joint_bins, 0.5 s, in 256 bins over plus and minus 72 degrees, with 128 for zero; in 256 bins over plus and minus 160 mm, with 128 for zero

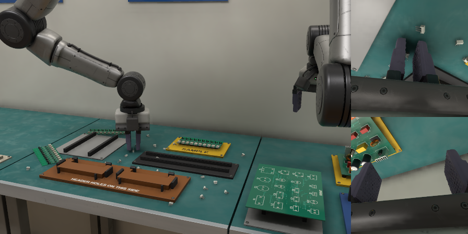R joints -31 4 -3 138 -1 -99 20, 215 -239 953, 13 -4 -99, 26 97 0, 94. L joints 1 54 -73 117 16 -66 -83, 148 252 818, 0 0 -100, 41 -91 0, 15. Torso joints 540. Base. Camera -724 -172 1186, 91 31 -28, 32 -95 0

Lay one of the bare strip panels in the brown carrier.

128 128 128 128 128 128 128 255 127 131 131 133 130 126 134 40 128 128 128 128
